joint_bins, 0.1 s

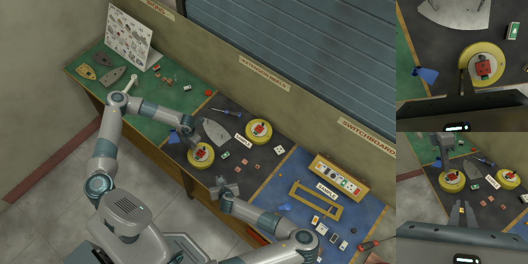R joints 88 31 -116 131 -156 47 74, 517 28 133, 40 58 -71, 82 -57 -1, 12. L joints 83 49 -104 107 -100 73 61, 565 285 56, 0 0 -100, 4 -100 0, 7. Torso joints 772. Camera 105 -362 1657, 30 38 -88, 71 -70 -6

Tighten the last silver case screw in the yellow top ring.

128 128 128 128 128 128 128 25 129 128 127 128 129 127 89 0 128
